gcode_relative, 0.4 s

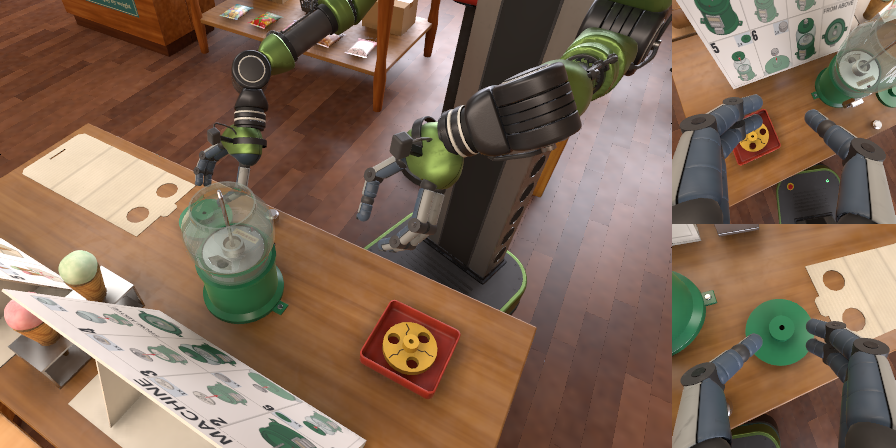R 601 -219 857, 65 -14 -75, -1 -98 18, 45, tips 0 -32 145, 12 31 147, -12 31 147. L 556 177 1043, 61 -12 -79, -19 -98 0, 44, tips 0 31 145, 12 -30 147, -12 -30 147. Base. Camera 873 438 1502, -45 -49 -75, -74 67 0

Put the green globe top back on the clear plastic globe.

T1 G91 G1 X22.5 Y-3.7 Z-31.9 A0.0 B0.0 C0.0 S45.6
T2 G91 G1 X0.3 Y0.0 Z-0.2 A0.0 B0.0 C0.0 S44.0
